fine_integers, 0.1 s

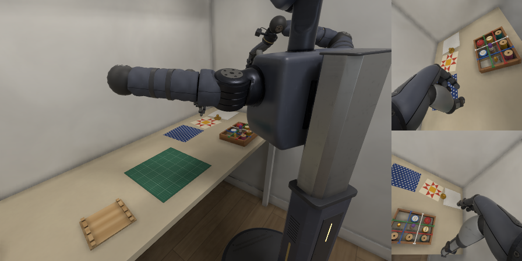R 478 -149 401, 0 0 -100, 98 19 0, 96, tips 15 -12 123, 21 106 124, 4 106 125, -13 107 122, -28 104 102. L 449 177 213, 0 1 -100, -77 63 1, 10, tips 15 -29 124, 15 -65 126, 6 -44 74, -10 -40 66, -22 -39 59. Base. Camera -426 489 542, 87 -27 -42, -32 -95 -6
47783,-14927,40135,19977,24219,-32,9600,1496,-1206,12306,2111,10566,12424,396,10633,12532,-1254,10669,12162,-2815,10436,10223,44936,17670,21329,-13456,28359,112,1036,1487,-2902,12429,1542,-6503,12555,647,-4373,7413,-995,-4001,6582,-2157,-3947,5934,0,0,0

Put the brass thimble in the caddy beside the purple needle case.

done
